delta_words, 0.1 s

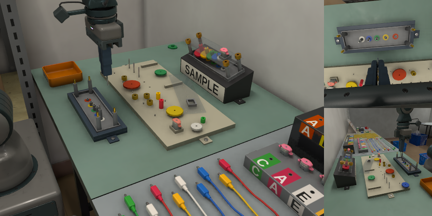R -131 339 718, 0 100 1, -49 0 87, 2. Camera 1275, 1 53 85, 100 -1 0

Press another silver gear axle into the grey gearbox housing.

R left 19 down 12 near 33 tipaway 0 close 2
